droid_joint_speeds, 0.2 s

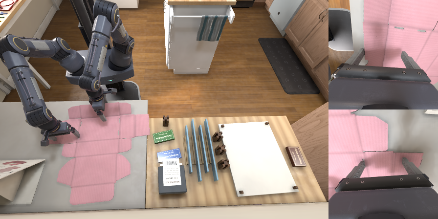R joints -8 51 -2 68 -21 64 18, 594 -156 15, 1 0 -100, -1 -100 0, 110. L joints -34 40 -16 90 -11 56 115, 488 55 56, 4 0 -100, 100 -5 4, 109. Torso joints 390. Base. Camera 998 286 839, -50 11 -86, 18 98 2

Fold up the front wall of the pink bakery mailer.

[0.00, 0.00, 0.00, 0.00, 0.00, 0.00, 0.00, 0.00, 0.05, 0.06, 0.02, -0.35, 0.03, 0.27, -0.09, 0.02, 0.000, 0.000, 0.000, 0.00]
